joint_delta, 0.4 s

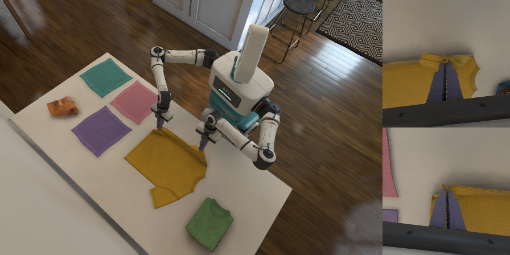R joints 91 42 -91 107 -99 83 -127, 493 -163 856, 21 4 -98, -20 98 0, 3. L joints 104 34 -94 123 -92 92 -78, 401 119 907, 25 8 -97, -23 97 2, 3. Torso joints 279. Base. Camera 868 413 2128, -36 -31 -88, -76 64 9

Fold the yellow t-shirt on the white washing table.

R507431507360563544426499 L484502514333541500306499 B500500500
